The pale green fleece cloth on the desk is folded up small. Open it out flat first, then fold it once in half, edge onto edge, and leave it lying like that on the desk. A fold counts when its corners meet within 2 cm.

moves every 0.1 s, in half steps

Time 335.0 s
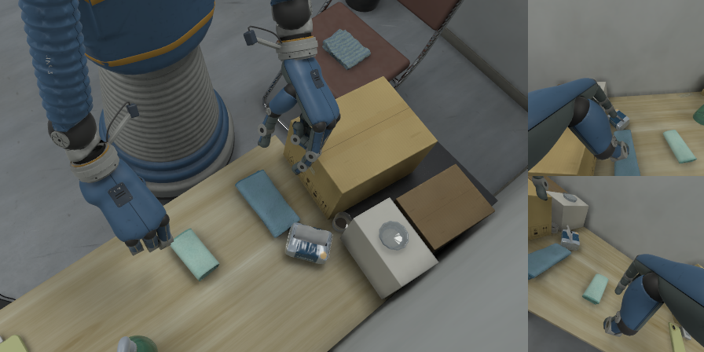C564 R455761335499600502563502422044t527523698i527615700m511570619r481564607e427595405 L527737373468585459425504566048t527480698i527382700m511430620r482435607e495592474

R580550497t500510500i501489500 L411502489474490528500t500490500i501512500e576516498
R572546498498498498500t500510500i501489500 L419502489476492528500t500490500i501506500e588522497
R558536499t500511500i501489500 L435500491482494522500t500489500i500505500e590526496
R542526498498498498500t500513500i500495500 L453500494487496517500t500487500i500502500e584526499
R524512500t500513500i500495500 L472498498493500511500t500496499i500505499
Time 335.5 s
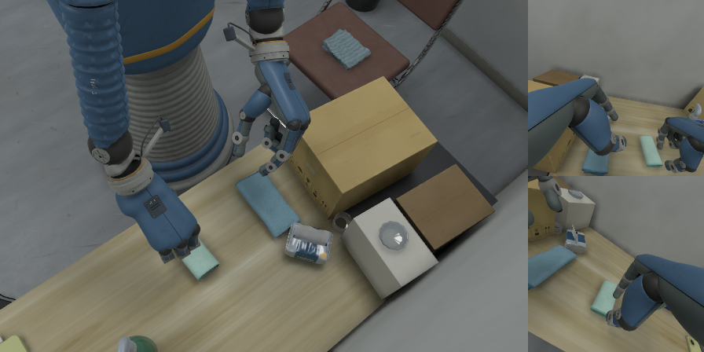C564 R468770334498600502564503423022t527538698i529602700m511570619r481564607e438605404 L512737370459573444420502560029t527465698i528391700m511430620r482435607e507595474

Rt500512500 Lt501487497i502513497m500500497r500500497
Rt500501499 L496496502t500498500i500502500m500501500r499500500
Rt501510497i502487496m500500497r500501496 Lt501489498i501508498m500500498r500500498
Rt500503500i500499500m500500501r500500499 Lt499502501i498493501m500500502r500500502
Rt500501501m500500501r500500501 Lt500501501i499494501
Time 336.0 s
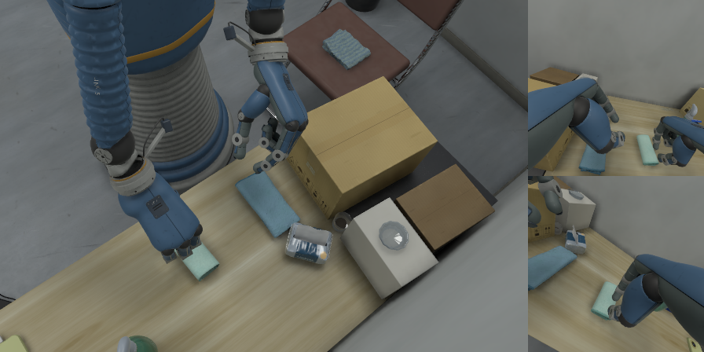C564 R469770334499600501564502423005t527551697i529594699m511570619r481565605e439606404 L510737370457571444421500561016t527456697i528397699m511430619r482435606e511595474

Rt499499502
R500494504t500505499i501495499m500500499r500500499 L500494504t500501501
Rt501517495i503484495m500499495r500500495 L500492504
Rt499500500i500502500m500500501r500500501
R500494504t499495502m500500502r500500502
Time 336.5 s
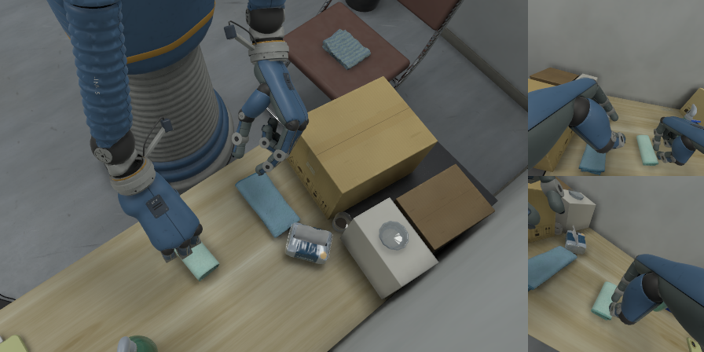C564 R469770334499600501564502423000t527557696i530591698m511570618r481564605e439606404 L510736370457571444421500561021t527458698i528393700m511430620r482435607e511595475

Ri498511503
hold
hold
R500510502
R500524500
R498536500
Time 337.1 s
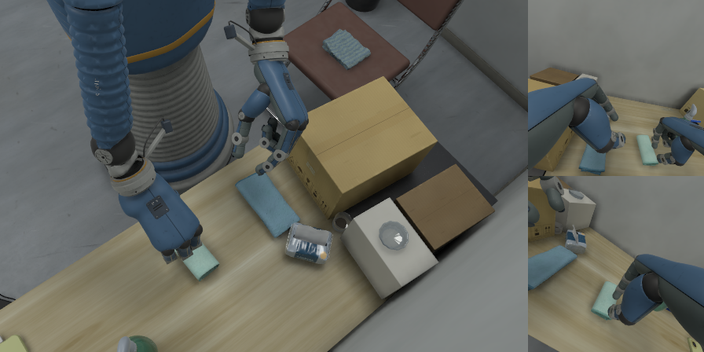C564 R469772334499600502564502423007t526551698i529598700m511570620r481565606e440608404 L510736370457571444421500561021t527458698i528393700m511430620r482435607e511595475

R498538502
R498536502
R500534504
R500530502
R500528504e521540492
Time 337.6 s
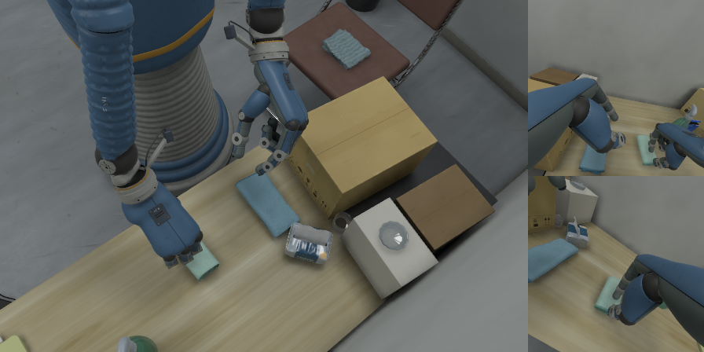C564 R469781334499600502564502423007t526551698i529598700m511570620r481565606e444616401 L510736370457571444421500561021t527458698i528393700m511430620r482435607e511595475

R500516504e516532495
R500506504
R500498502498500500500
hold
hold
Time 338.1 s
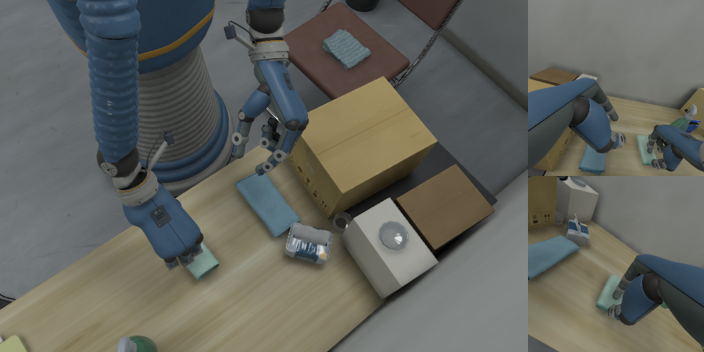C564 R469784334499600501564502423007t526551698i529598700m511570620r481565606e446619401 L510736370457571444421500561021t527458698i528393700m511430620r482435607e511595475

R500500504
R500502504
hold
Ri499501501
hold
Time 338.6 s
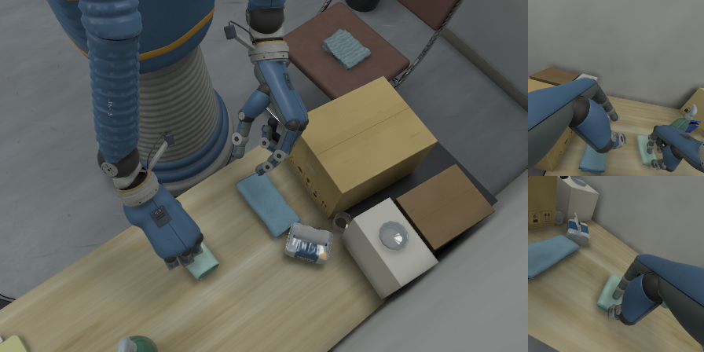C564 R469784334499600501564501423007t526551698i529598700m511570620r481565606e447619402 L510737370457571444421500561021t527458698i528393700m511430620r482435607e511595475

hold
hold
R500496502
R500492502t500505500i500494500
Rt500506500i501493500
Rt500506500i501492500
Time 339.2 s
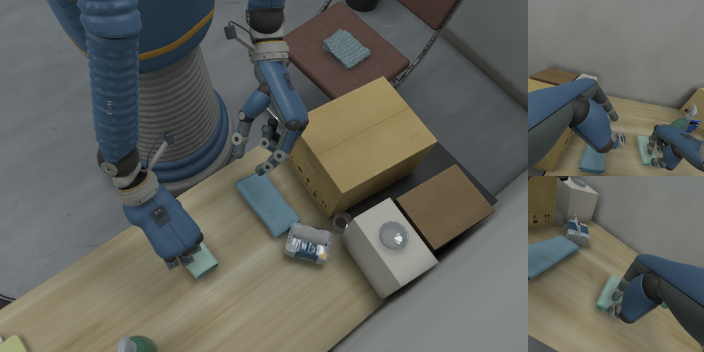C564 R469783334499600501564501423000t526556698i529593701m511570620r481565606e446619402 L510737370457571444421500561021t527458698i528393700m511430620r482435607e511595475

Rt500506499i501492499
Rt500505499i501492499
Rt500505500i501493499
Ri501494499
Rt500505500i501494499
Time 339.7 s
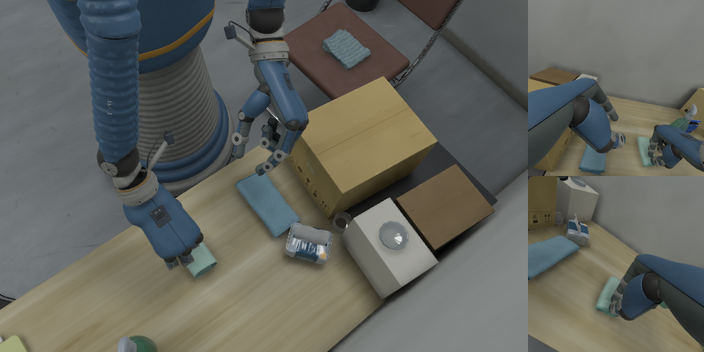C564 R469784334499600501564502423000t526560699i530586701m511570620r481565606e446619402 L510736370457571444421500561021t527458698i528393700m511430620r482435607e511595475

Rt500507500
Rt500503499i500497499
Rt501511497i502490497m500500498r500500498
Rt502517494i503483494m500499495r500500495
Rt502522493i504478493m500499495
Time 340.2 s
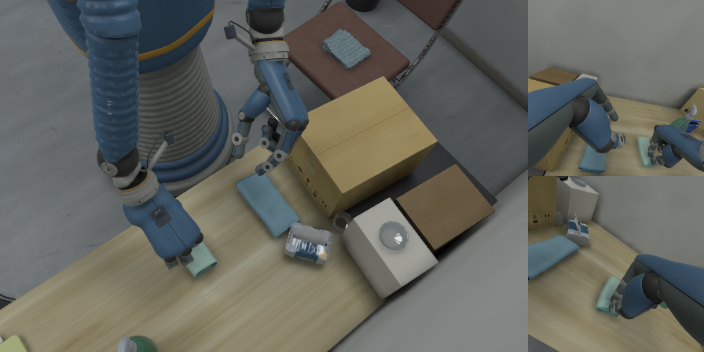C564 R469783334499600501564502423000t527561699i531585701m511569616r481565603e446619402 L510736370457571444421500561021t527458698i528393700m511430620r482435607e511595475

Rm500499495r500500495
Rm500500495r500500495
Rm500500495
Rm500500495r500501496
Rm500500495r500501496
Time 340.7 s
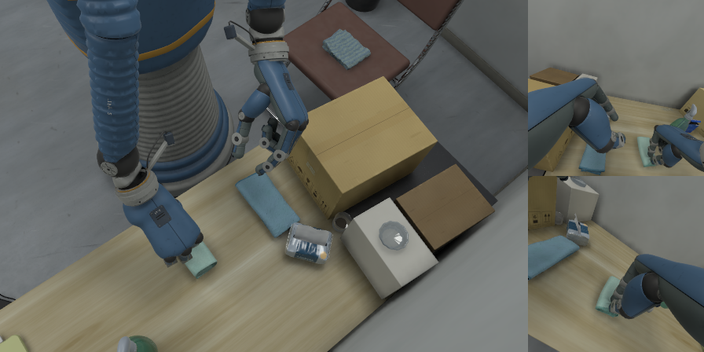C564 R469783334499600501564502423000t527562699i532585701m511569608r481565596e446619402 L510736370457571444421500561021t527458698i528393700m511430620r482435607e511595475

Rm500500495r500501496
Rm500500495r500501496
Rm500501497r500502497
Rm500502498
Rm500502498r500502498
Rm500502498
hold
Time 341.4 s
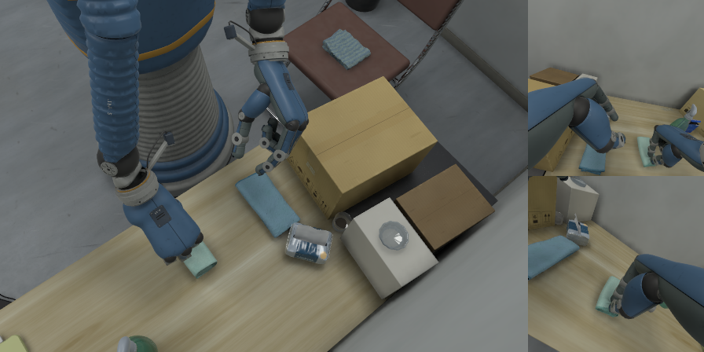C564 R469783334499600501564502423000t527562699i532585701m511572601r481569590e446619402 L510737370457571444421500561021t527458698i528393700m511430620r482435607e511595475

R500490502
R500478502
R502466502
R502462502
R502468502
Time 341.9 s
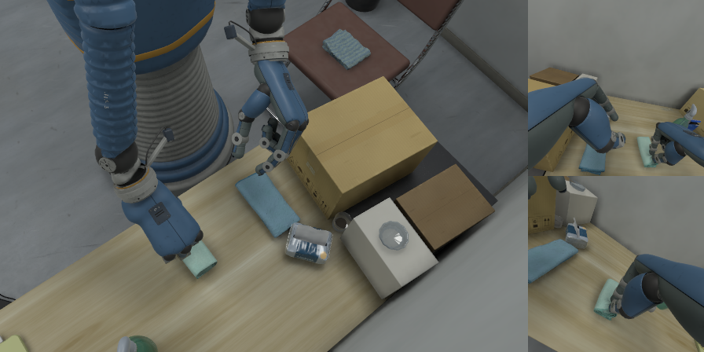C564 R469779334499600501564501423000t527562699i532585701m511572601r481569590e444615403 L510736370457571444421500561021t527458698i528393700m511430620r482435607e511595475

hold
hold
hold
hold
hold
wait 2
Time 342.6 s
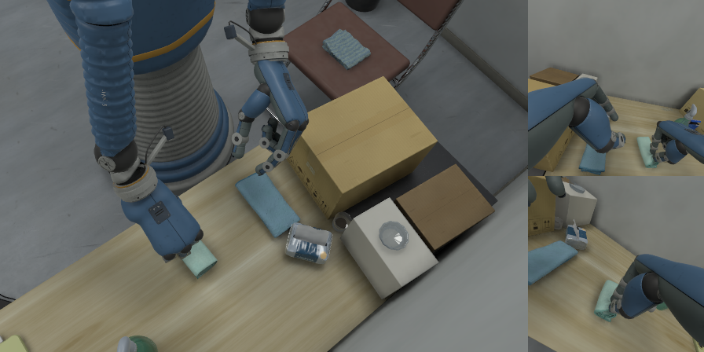C564 R469777334499600501564502423000t527562699i532585701m511572601r481569590e443613403 L510736370457571444421500561021t527458698i528393700m511430620r482435607e511595475

hold
R502478500
R502458500
R504430498
R506414498 L498496504
R506404496500502500500 Le514510495
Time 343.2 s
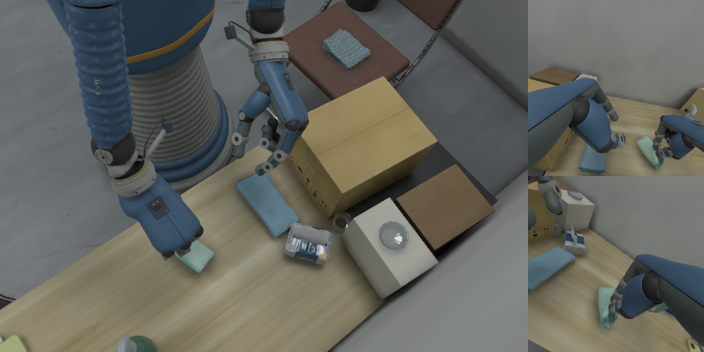C564 R470768333499600501564501423000t527562699i532585701m511572601r481569590e438605405 L510736370457571444421500561021t527458698i528393700m511430620r482435607e511595475

R508404497502504500500 L497496506500498500500e518510496
R508412501502514500500 L493496511498494500500e514508497
R510424505500524500500 L487494515498492502500e504506498
R511444509500532500500 L481494518498490502500e496504496
R511458511500534500500 L481492518498490502500e494502495
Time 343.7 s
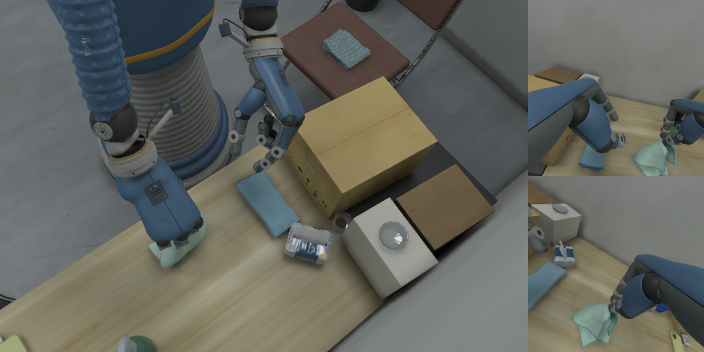C564 R472749332499600501553501415000t527562699i532585701m511572601r481569590e433591415 L508736372459570442418500558021t527458698i528393700m511430620r482435607e512594475

R509468511500536500500 L481492518498490500500e496504494
R509470511500536500500 L479494518498490500500e498504494
R509470511498536502500 L481494518498490502500e500506496
R509468511498534502500 L479492518498490502500e502506496
R509470513498534502500 L481492518496490502500e504506496
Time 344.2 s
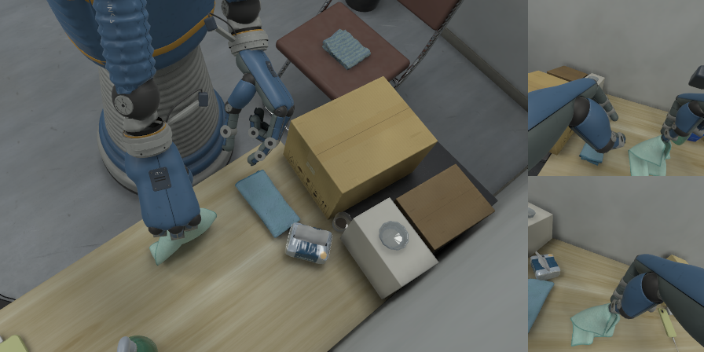C564 R474743334500600501527501404000t527562699i532585701m511572601r481569590e442590430 L505735375464569437413501550021t527458698i528393700m511430620r482435607e508593475

R509470513500534500500 L479492518498490502500e504506496
R509470511500536500500e527510540 L481494518498490502500e506508496
R509470511500536502500e514504523 L481492518498490502500e508508495
R509468509498536502500e507502513 L481494518498490502500e510510495
R511466509498534502500e500498504 L479494518498490502500e510510495
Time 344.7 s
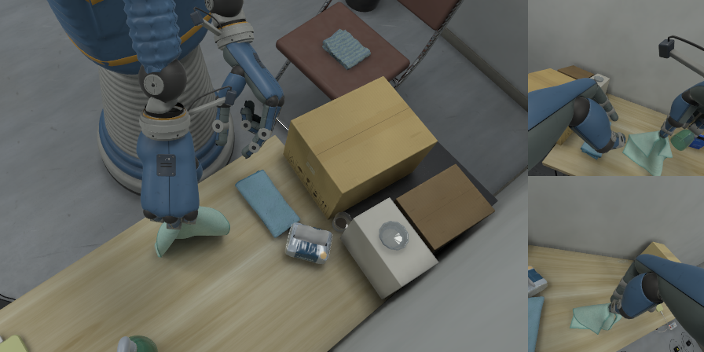C564 R476738336500600501501501400000t526562699i532585701m511572601r481569590e447590441 L501734378469568433410500543021t527458698i528393700m511430620r482435607e507593475

R509468509498534500500e498500498 L479494518498490500500e511512493
R509470511500534500500e495500490 L479492518496490500500e511512493
R509470511500534500500e497502486 L479492516496492502500e513512493
R509470511500534500500e494500480 L481494516498492502500e515512493
R509470511502534500500e492500473 L481494518498490502500e517514493
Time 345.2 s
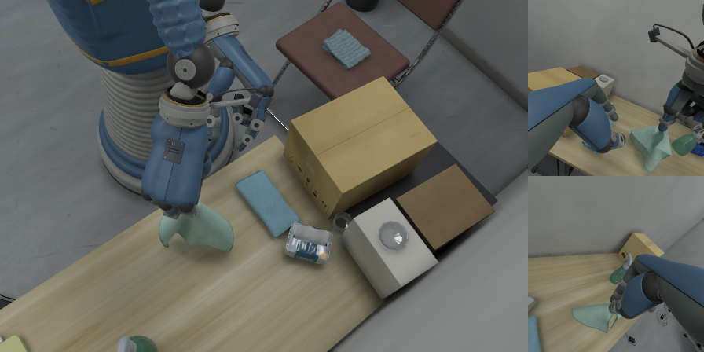C564 R478730338500600499470500405000t526562699i532585701m511572601r481569590e446589443 L497733382475566429406501534021t527458698i528393700m511430620r482435607e507594474

R509470511502534500500e489502465 L479494518498490502500e517516491
R509470509502534500500e488504459 L479494518496490502500e517518491
R509470509500534500500e488504455 L481492516496490502500e517518491
R509472509502534500500e488506449 L481492516498490502500e519518488
R509472511502534500500e490508449 L481494516498492502500e519518488
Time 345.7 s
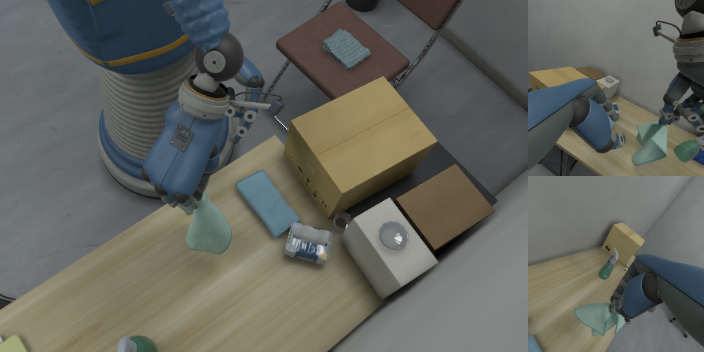C564 R480724340500600499444499417000t525562699i532584701m511572601r481569590e443588439 L493731385481565426403500525021t527458698i528393700m511430620r482435607e509597472

R507476509502528500500e492510451 L483494513498494502500e523520490
R505482508502520500500e492512456 L487496511498496500500e527522492
R502490506502510500500e497512466 L495496508498496500500
R502494504502504500500 L497498506
hold
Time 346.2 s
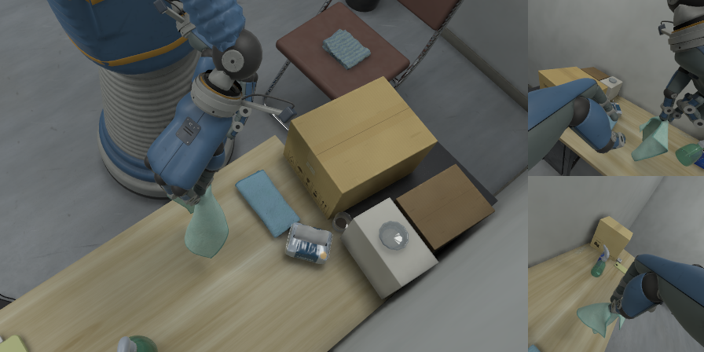C564 R481721341500600499432500426000t525562699i532584701m511572601r481569590e441588434 L491731387484564425402500521021t527458698i528393700m511430620r482435607e512599471

hold
hold
hold
hold
hold
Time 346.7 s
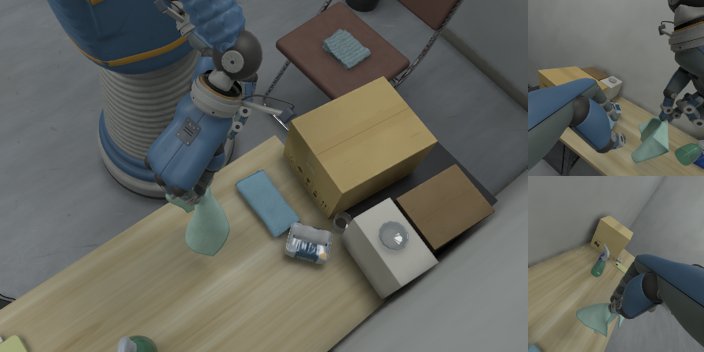C564 R481721341500600500432500426000t525562699i532584701m511572601r481569590e441588434 L490731387484564425402500521021t527458698i528393700m511430620r482435607e512599471

hold
hold
hold
hold
hold
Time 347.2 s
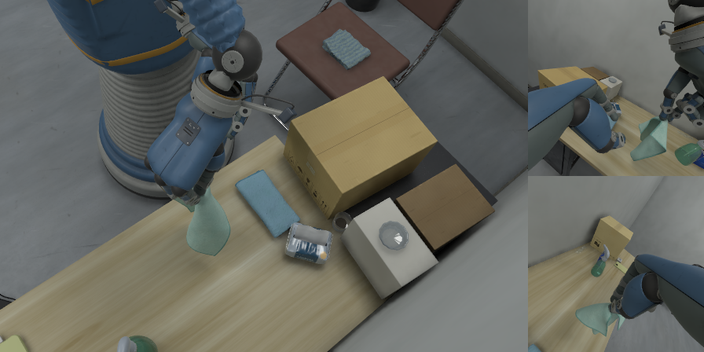C564 R481721341500600500433500426000t525562699i532584701m511572601r481569590e441588434 L490731387484564425402500521021t527458698i528393700m511430620r482435607e512599471

hold
hold
hold
hold
hold
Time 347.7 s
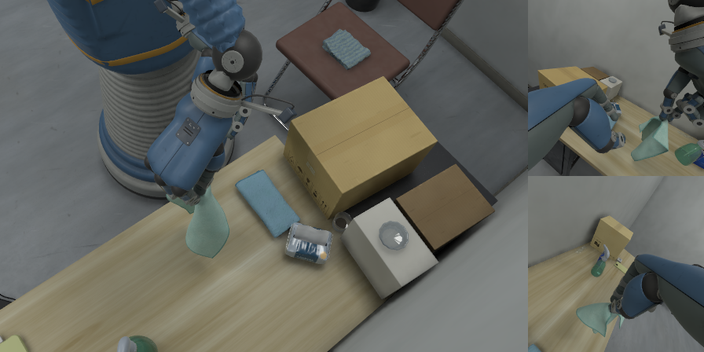C564 R481721341500600500433500426000t525562699i532584701m511572601r481569590e441588434 L490731387484564425402500521021t527458698i528393700m511430620r482435607e512599471

hold
hold
hold
hold
hold
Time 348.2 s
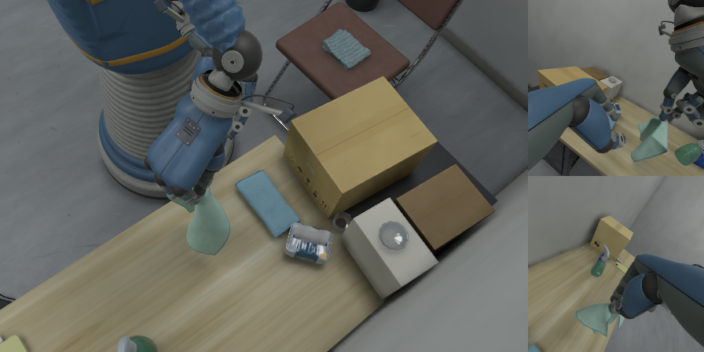C564 R481721341500600500433500426000t525562699i532584701m511572601r481569590e441588434 L490731387484564425402500521021t527458698i528393700m511430620r482435607e512599471

hold
hold
hold
hold
hold
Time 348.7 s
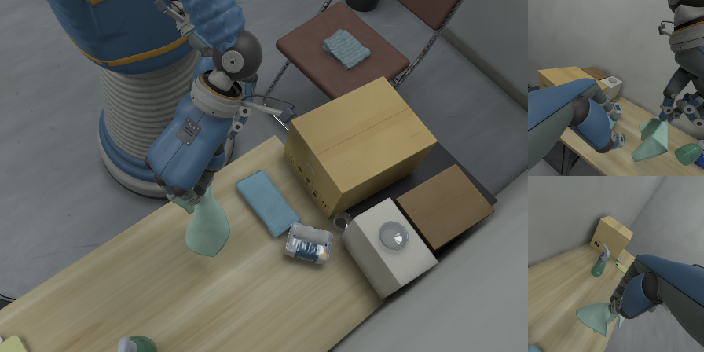C564 R481721341500600500433500426000t525562699i532584701m511572601r481569590e441588434 L490731387484564425402500521021t527458698i528393700m511430620r482435607e512599471

hold
hold
hold
hold
hold
hold
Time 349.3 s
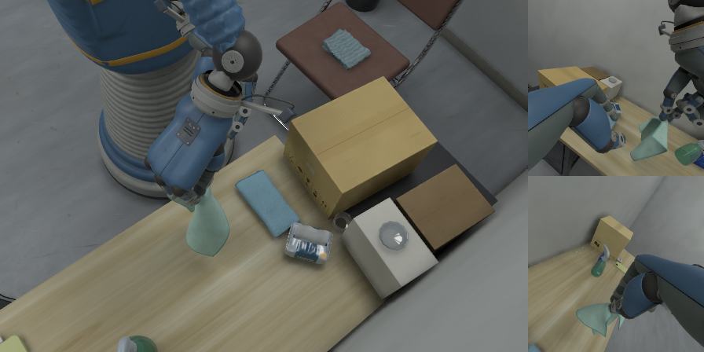C564 R481721341500600500433500426000t525562699i532584701m511572601r481569590e441588434 L490731387484564425402500521021t527458698i528393700m511430620r482435607e512599471

L496500496498496500500t500496499i500502499r500500499e509518489
L491502489496490500500t500490498i501508498m500500496r500500497e510536477
L486508477492480499500t500495499i500503500m500500499r500500499e506562457
L481512469488472499500t501490498i501508499m500500497r500500497e501586442
L475516464486466499500t501485496i502515496m500500495r500500495e494604432
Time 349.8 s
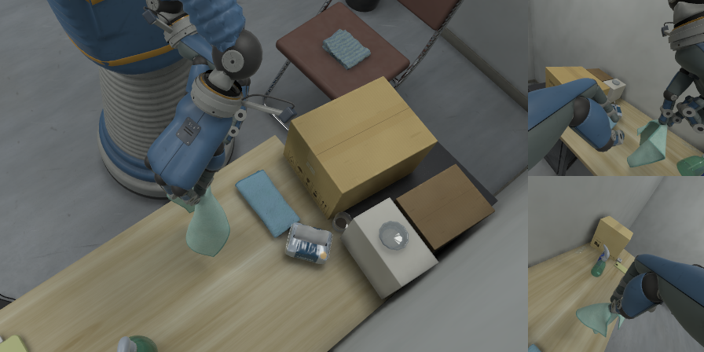C564 R481721341500600500433500426000t525562699i532584701m511572601r481569590e441588434 L489733382494561421400501508006t527448696i529401699m511430617r482435604e512608465

L473518460484464499500t499505501i499497501m500500502r500500502e486618431
L472518458482462500500e482622435
L472518458482462500500m500500504e477624442
L472518458482464500500m500500501e464616449
L474518456482464498500e466622455
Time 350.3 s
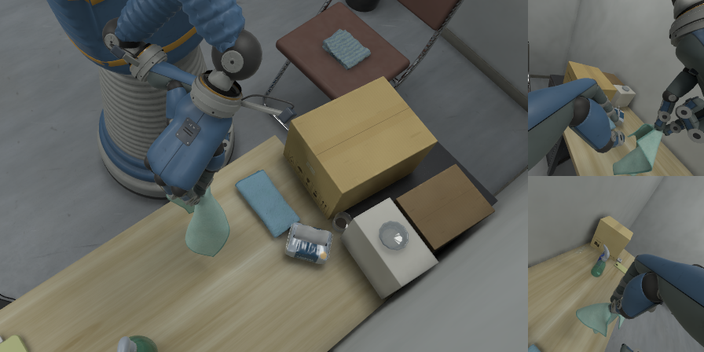C564 R481721341500600500433500426000t525562699i532584701m511572601r481569590e441588434 L484737372520551417403502477016t526455698i528396700m511430619r482435606e506633451

L480518454482468498500e485636463
L490518451484472499500e506644473
L510518451488482501500e513614485
L526516450e516568495
L532512455
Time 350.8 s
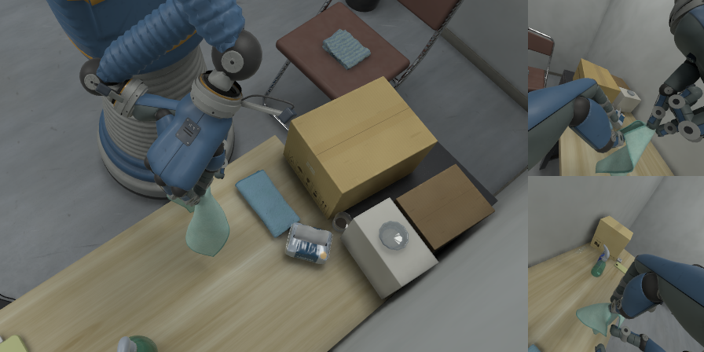C564 R481721341500600500433500426000t525562699i532584701m511572601r481569590e441588434 L485741360536545418409500459016t526455698i528396700m511430619r482435607e504659445

L529508463
L518504478
L509500491
hold
hold
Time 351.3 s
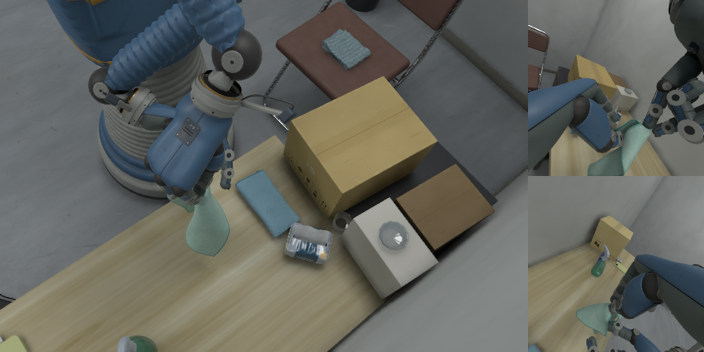C564 R481721341500600500433500426000t525562699i532584701m511572601r481569590e441588434 L488742356535544417408500461016t526455698i528396700m511430619r482435607e505660445

hold
R500496504
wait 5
Lt501494500i501505500
hold
Lt500495500i500505500
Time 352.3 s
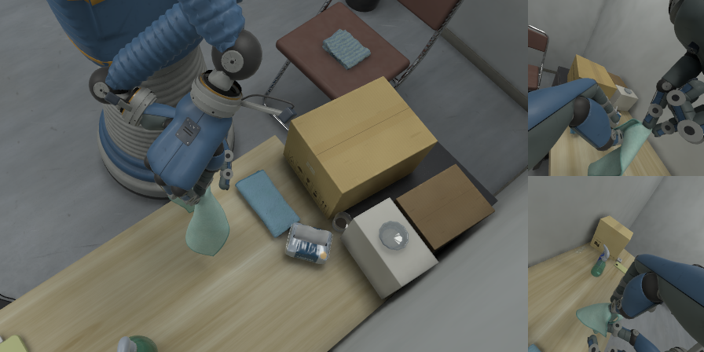C564 R481721341500600500433500426000t525562699i532584701m511572601r481569590e441588434 L488742356535544417408499461009t527450698i529400700m511430619r482435607e506660445

Lt500496500i500505500
Li500505500
Lt500497500i501505500
Lt500496500i501505500
Li501505500
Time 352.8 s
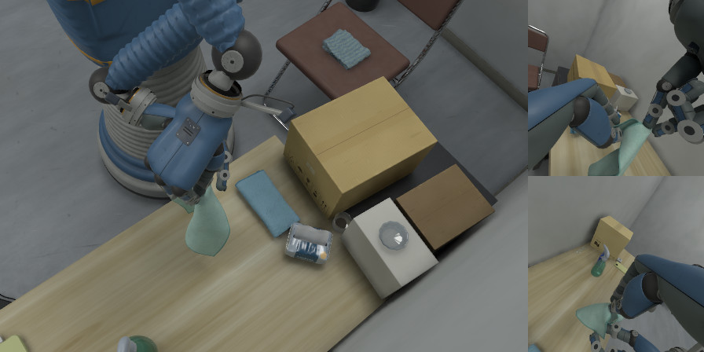C564 R481721341500600500433500426000t525562699i532584701m511572601r481569590e441588434 L488742356535544417408499461000t527445698i530407700m511430619r482435607e506660445

Lt499496500i500505500
Lt499496500i500505500
Lt500496500i501505500
Lt500496500i501506500
Lt500496500i501506499
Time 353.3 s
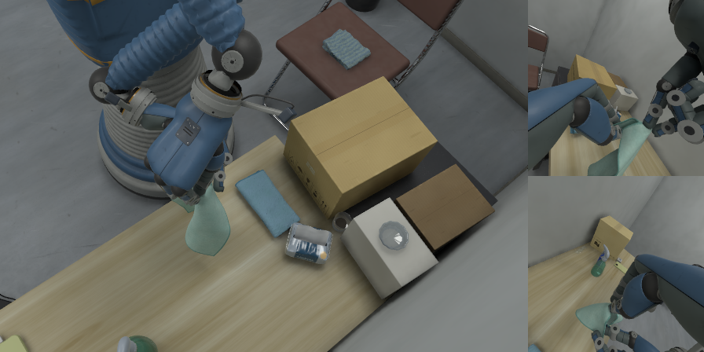C564 R481721341500600500433500426000t525562699i532584701m511572601r481569590e441588434 L488742356535544417408499461000t526441698i531414701m511430619r482435607e506660445

Lt500495500
Lt500496499i500503499
Lt501492497i501509497m500500499r500500498
Lt502486496i503516495m500501495r500500495
Lt502481494i504521493
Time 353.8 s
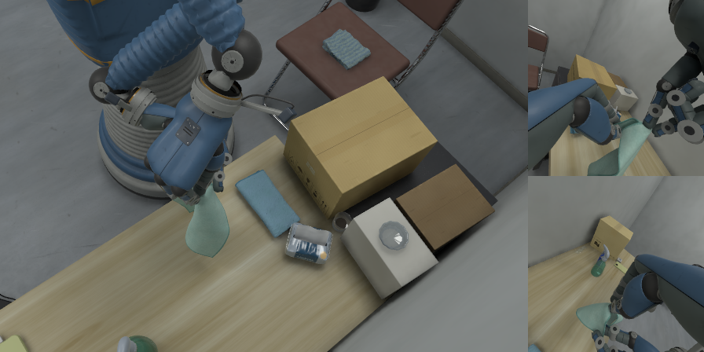C564 R481721341500600500433500426000t525562699i532584701m511572601r481569590e441588434 L488742356535544417408499461000t527440698i531415701m511431616r482435603e506660445

Lm500501495r500500495
Lm500500495r500500495
Lm500500495
Li502520493m500500495r500499496
Lm500500495r500499496
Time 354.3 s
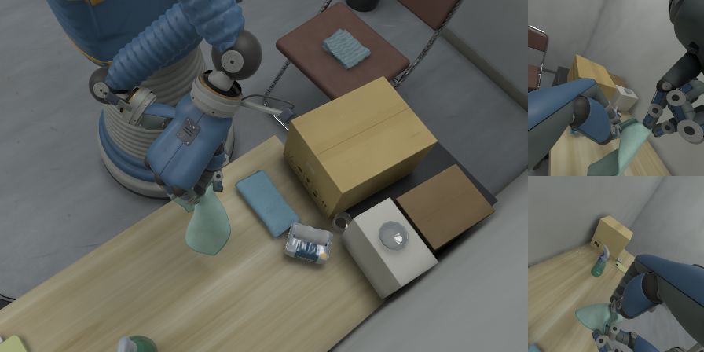C564 R481721341500600500433500426000t525562699i532584701m511572601r481569590e441588434 L488742356535544417408499461000t527441699i531416700m511431608r482435596e506660445

Lt501479493m500500495r500499496
Lm500499496r500499496
Lm500499497
Lm500498497r500498498
Lm500498498r500498498
hold
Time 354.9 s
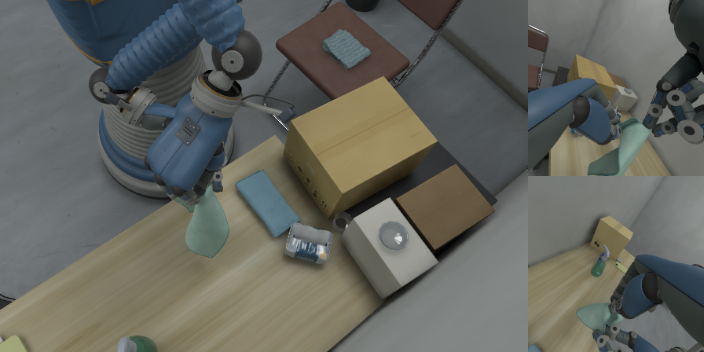C564 R481721341500600500433500426000t525562699i532584701m511572601r481569590e441588434 L488742356535544417408499461000t527441699i531417700m511428602r482432590e506660445

Lm500499499
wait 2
R498496502498498498500 L500494504500502498500
R496498502498496496500e490498481 L502490504504508498500
R492500503495490490500e474488478 L504482506506518499500
R490502501493484487500e460478475 L508474505510526499500
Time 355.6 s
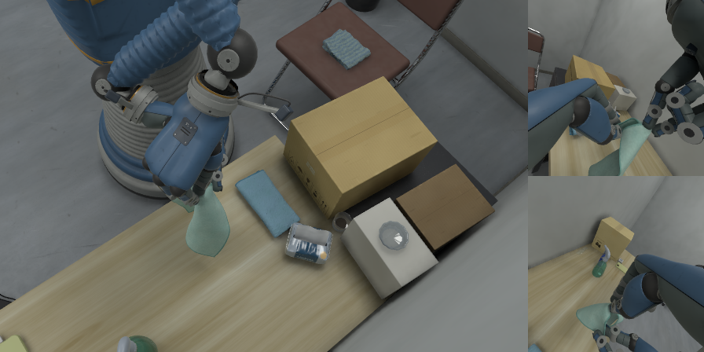C564 R480721341502600499435500424000t525562699i532584701m511572601r481569590e439586433 L488741356531545416406501466000t527441699i531417700m511428601r482432590e507657446

R486502501491480483500e454474478 L511470507514532499500
R486502501490478481500e454472482 L511468507516536499500
R486502501490478479500e458476483 L511466507516538501500
R486504501490478479500e472482496 L513466507516540501500
R486504501490478479500e489490511 L512466505516540501500
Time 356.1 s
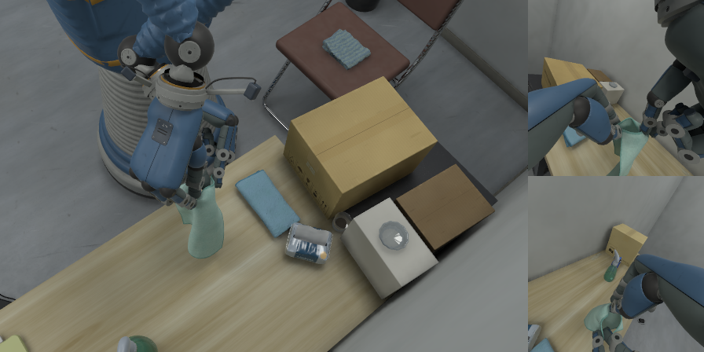C564 R478722339518598493449503414000t525562699i532584701m511572601r481569590e428579433 L489735357507555417400504494000t527442699i531417700m511428601r482432590e523642453

R486504501490478481500e508496523 L512466505514538499500
R486502501491482483500e522506528 L510470505512532499500
R490500501491488489500e532512527 L506476505510524499500
R490502503493492493500e536518525 L504482504508518499500
R492500501496494494500e523514506 L502486504506514499500
